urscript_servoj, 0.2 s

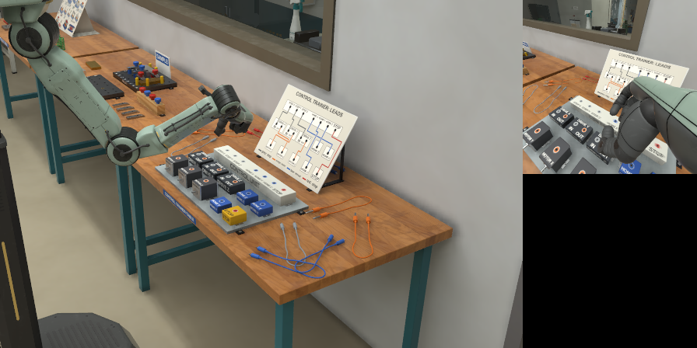R joints 27 27 95 48 -101 -15, 640 -76 250, -10 50 -86, 96 28 6, 13, tips 22 34 128, 23 79 130, 8 52 90, -13 48 80. Torso joints 666. Base. Camera -319 -1847 1078, 47 76 -44, 85 -52 1
servoj([0.4753, 0.4669, 1.6556, 0.8452, -1.7583, -0.2640])
rq_move(227)
set_thumb([0.022, 0.034, 0.128])
set_index([0.023, 0.079, 0.130])
set_middle([0.008, 0.052, 0.090])
set_ring([-0.013, 0.048, 0.080])
set_torso([0.666])
set_base([0.000, 0.000, 0.0000])

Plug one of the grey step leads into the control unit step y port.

servoj([0.4545, 0.5203, 1.5919, 0.8334, -1.8080, -0.3778])
rq_move(225)
set_middle([0.008, 0.053, 0.090])
set_ring([-0.014, 0.048, 0.080])
set_base([0.000, 0.000, -0.0004])
